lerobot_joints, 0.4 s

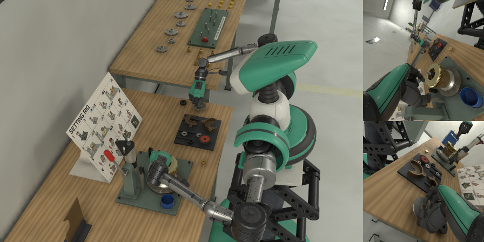R joints 93 86 -101 104 124 -64 -87, 401 -338 19, 0 0 -100, -1 100 0, 9, tips 17 29 106, 18 64 108, 6 44 65, -9 41 58, -21 41 52. L joints 87 97 -75 121 137 -58 -88, 421 262 183, 34 -23 -91, 6 97 -22, 22, tips 15 -21 124, 15 -72 125, 6 -43 74, -10 -40 66, -21 -39 60. Torso joints 184. Base. Camera 87 1183 1321, 19 -71 -67, -96 -27 1
{"right_j1.pos": 92.7, "right_j2.pos": 86.4, "right_j3.pos": -100.8, "right_j4.pos": 103.7, "right_j5.pos": 123.9, "right_j6.pos": -64.3, "right_j7.pos": -87.4, "right_grip.pos": 10, "right_thumb_x.pos": 17.4, "right_thumb_y.pos": 29.3, "right_thumb_z.pos": 106.5, "right_index_x.pos": 18.0, "right_index_y.pos": 63.9, "right_index_z.pos": 108.0, "right_middle_x.pos": 6.2, "right_middle_y.pos": 43.7, "right_middle_z.pos": 64.7, "right_ring_x.pos": -9.4, "right_ring_y.pos": 40.9, "right_ring_z.pos": 57.9, "right_little_x.pos": -21.3, "right_little_y.pos": 40.7, "right_little_z.pos": 52.4, "left_j1.pos": 86.9, "left_j2.pos": 96.7, "left_j3.pos": -74.9, "left_j4.pos": 120.6, "left_j5.pos": 137.3, "left_j6.pos": -57.9, "left_j7.pos": -88.4, "left_grip.pos": 23, "left_thumb_x.pos": 15.1, "left_thumb_y.pos": -20.9, "left_thumb_z.pos": 124.1, "left_index_x.pos": 15.0, "left_index_y.pos": -72.3, "left_index_z.pos": 125.2, "left_middle_x.pos": 6.4, "left_middle_y.pos": -43.4, "left_middle_z.pos": 74.3, "left_ring_x.pos": -9.8, "left_ring_y.pos": -39.9, "left_ring_z.pos": 66.1, "left_little_x.pos": -21.4, "left_little_y.pos": -38.8, "left_little_z.pos": 59.7, "t1.pos": 183.6, "forward.pos": 0.0, "left.pos": 0.0, "turn_left.pos": 0.0}

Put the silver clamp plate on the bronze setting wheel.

{"right_j1.pos": 93.0, "right_j2.pos": 86.6, "right_j3.pos": -100.3, "right_j4.pos": 104.0, "right_j5.pos": 123.9, "right_j6.pos": -65.0, "right_j7.pos": -86.9, "right_grip.pos": 0, "right_thumb_x.pos": 17.6, "right_thumb_y.pos": 35.3, "right_thumb_z.pos": 103.5, "right_index_x.pos": 18.6, "right_index_y.pos": 55.8, "right_index_z.pos": 104.0, "right_middle_x.pos": 6.1, "right_middle_y.pos": 44.7, "right_middle_z.pos": 63.4, "right_ring_x.pos": -10.1, "right_ring_y.pos": 42.4, "right_ring_z.pos": 56.4, "right_little_x.pos": -21.2, "right_little_y.pos": 41.3, "right_little_z.pos": 51.9, "left_j1.pos": 86.9, "left_j2.pos": 96.8, "left_j3.pos": -74.9, "left_j4.pos": 120.6, "left_j5.pos": 137.3, "left_j6.pos": -57.9, "left_j7.pos": -88.4, "left_grip.pos": 23, "left_thumb_x.pos": 14.9, "left_thumb_y.pos": -21.0, "left_thumb_z.pos": 124.2, "left_index_x.pos": 14.8, "left_index_y.pos": -72.1, "left_index_z.pos": 125.2, "left_middle_x.pos": 6.3, "left_middle_y.pos": -43.6, "left_middle_z.pos": 74.1, "left_ring_x.pos": -9.8, "left_ring_y.pos": -39.9, "left_ring_z.pos": 66.1, "left_little_x.pos": -21.2, "left_little_y.pos": -38.7, "left_little_z.pos": 59.7, "t1.pos": 183.6, "forward.pos": 0.0, "left.pos": 0.0, "turn_left.pos": 0.0}
